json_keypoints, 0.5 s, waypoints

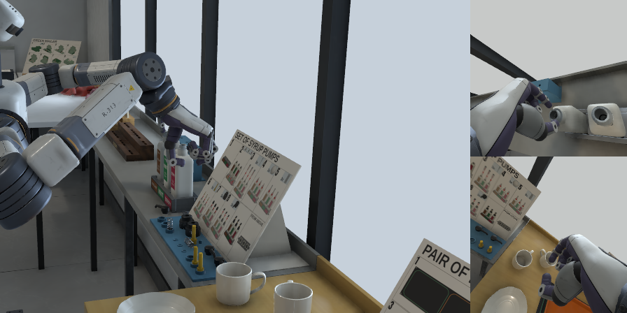R 419 -425 313, 0 1 -100, 100 0 0, 12, tips 17 28 106, 17 66 108, 6 43 74, -10 40 66, -22 39 59. L 601 385 217, -2 -3 -100, -89 -45 4, 14, tips 15 -26 124, 15 -67 126, 7 -43 73, -10 -41 65, -22 -39 58. Base. Camera 37 -1600 659, 36 90 -25, 93 -37 4
{"right": {"points": [419.1, -425.5, 433.3, 403.6, -424.9, 313.2, 435.2, -424.9, 313.3], "thumb": [17.1, 28.1, 106.5], "index": [17.4, 66.0, 107.8], "middle": [5.8, 43.4, 74.2], "ring": [-10.0, 40.4, 65.6], "little": [-21.8, 39.0, 59.4]}, "left": {"points": [604.4, 388.5, 336.6, 586.3, 377.3, 217.3, 616.5, 392.5, 216.1], "thumb": [14.8, -26.3, 124.3], "index": [15.2, -67.3, 125.8], "middle": [6.6, -43.0, 73.4], "ring": [-9.9, -41.1, 64.7], "little": [-21.7, -39.4, 58.1]}, "base": [0.0, 0.0, 0.000]}

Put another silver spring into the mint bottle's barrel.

{"right": {"thumb": [17.4, 27.6, 106.4], "index": [17.5, 66.5, 107.2], "middle": [5.7, 43.5, 74.4], "ring": [-10.1, 40.5, 65.6], "little": [-21.5, 38.9, 59.4]}, "left": {"points": [596.7, 356.2, 354.3, 577.1, 345.9, 235.1, 609.3, 360.3, 233.7], "thumb": [14.8, -25.3, 124.3], "index": [15.2, -68.3, 125.8], "middle": [6.5, -43.2, 73.8], "ring": [-9.9, -40.1, 65.8], "little": [-21.6, -39.4, 58.7]}, "base": [0.0, -0.1, 0.000]}
